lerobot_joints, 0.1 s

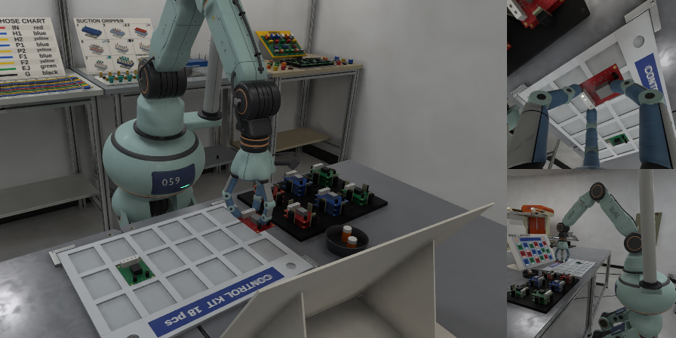R joints 2 25 101 1 43 55, 478 -17 77, 1 1 -100, 53 -85 0, 48, tips 0 -26 147, 34 20 147, -26 15 147. Torso joints 187. Base. Camera 1119 -484 528, -74 54 -40, 57 82 5
{"j1.pos": 2.2, "j2.pos": 24.8, "j3.pos": 100.9, "j4.pos": 1.2, "j5.pos": 43.3, "j6.pos": 54.7, "grip.pos": 34, "thumb_x.pos": 0.0, "thumb_y.pos": -26.3, "thumb_z.pos": 146.8, "index_x.pos": 34.3, "index_y.pos": 20.0, "index_z.pos": 146.7, "middle_x.pos": -26.2, "middle_y.pos": 15.4, "middle_z.pos": 146.7, "t1.pos": 186.6, "forward.pos": 0.0, "left.pos": 0.0, "turn_left.pos": 0.0}

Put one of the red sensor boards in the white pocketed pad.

{"j1.pos": 8.7, "j2.pos": 26.9, "j3.pos": 97.0, "j4.pos": 2.4, "j5.pos": 45.1, "j6.pos": 47.6, "grip.pos": 23, "thumb_x.pos": 0.0, "thumb_y.pos": -24.4, "thumb_z.pos": 146.1, "index_x.pos": 31.9, "index_y.pos": 18.5, "index_z.pos": 146.4, "middle_x.pos": -23.7, "middle_y.pos": 13.8, "middle_z.pos": 146.6, "t1.pos": 186.6, "forward.pos": 0.0, "left.pos": 0.1, "turn_left.pos": 0.0}
